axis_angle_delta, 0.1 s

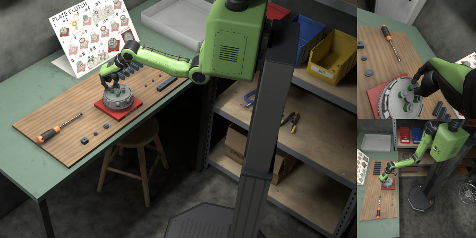R 543 -181 973, -5 -11 -99, 99 8 -6, 0, tips 6 36 124, 23 57 125, 7 45 76, -10 41 68. Base. Camera -66 1321 2317, 15 -71 -69, -97 -24 4

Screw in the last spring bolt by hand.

position: 0.0 0.0 -0.1; rotation: 0.66 0.74 -0.13 0.1; thumb: 0.5 0.1 -0.1; index: -0.1 -0.3 -0.1; middle: 0.0 0.0 0.0; ring: 0.0 0.0 -0.1
base: 0.0 0.0 0.0
